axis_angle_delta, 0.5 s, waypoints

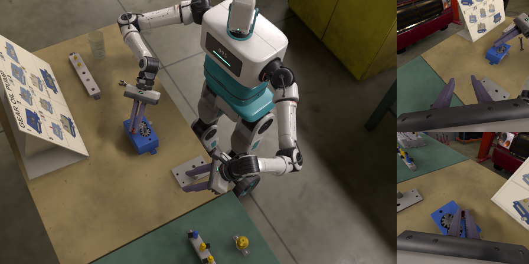R 569 -31 1060, 62 38 -69, 51 -86 -1, 10. L 581 309 1154, 45 -54 -71, -77 -64 0, 50. Base. Camera 1066 788 2564, -39 -37 -85, -75 65 6

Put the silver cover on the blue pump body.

right position: 0.0 0.0 -0.2; rotation: -0.15 0.99 0.05 0.3; gripper: 2.1
left position: 0.0 0.0 0.0
